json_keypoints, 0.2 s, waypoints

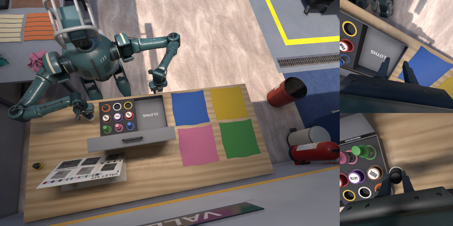R 342 -162 147, 17 -5 -98, -24 -97 1, 26. L 365 319 206, 2 -1 -100, 1 100 -1, 36. Base. Camera 829 85 1287, -25 22 -94, 41 91 10
{"right": {"points": [321.3, -156.6, 264.8, 347.3, -139.9, 146.6, 335.9, -184.9, 146.8]}, "left": {"points": [363.1, 320.1, 325.6, 365.5, 346.7, 205.4, 365.2, 291.0, 205.9]}, "base": [0.0, 0.0, 0.000]}

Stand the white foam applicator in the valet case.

{"right": {"points": [310.5, -109.5, 264.8, 336.6, -91.8, 146.8, 326.2, -136.3, 146.6]}, "left": {"points": [363.0, 320.3, 325.5, 365.4, 346.9, 205.2, 365.1, 291.2, 205.8]}, "base": [-0.1, 0.0, 0.000]}
